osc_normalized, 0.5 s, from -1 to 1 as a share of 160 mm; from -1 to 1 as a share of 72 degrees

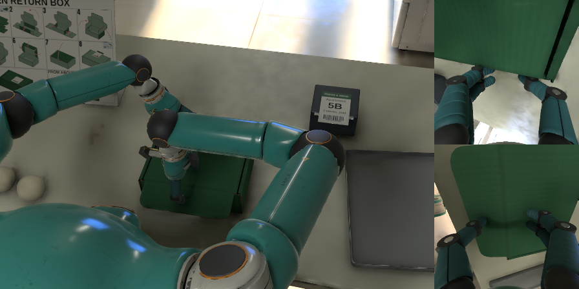R 442 -18 95, 20 -1 -98, 98 3 20, 69, tips 0 -44 145, 12 42 147, -12 42 146. L 617 47 63, 10 -34 -93, 1 94 -34, 39, tips 0 29 145, 12 -27 146, -12 -27 147. Base. Camera -245 -333 1061, 63 21 -75, 25 -97 -6

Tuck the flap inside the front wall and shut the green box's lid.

[0.081, 0.003, 0.010, 0.005, -0.145, 0.004, 0.08, 0.000, 0.008, -0.002, 0.000, 0.000, 0.000, 0.000, 0.000, 0.000, 0.000, 0.000, 0.000, 0.000, 0.000, 0.000, 0.38, 0.000, 0.000, 0.000, 0.000, 0.000, 0.000, 0.000, 0.000, 0.000, 0.000, 0.000, 0.000]
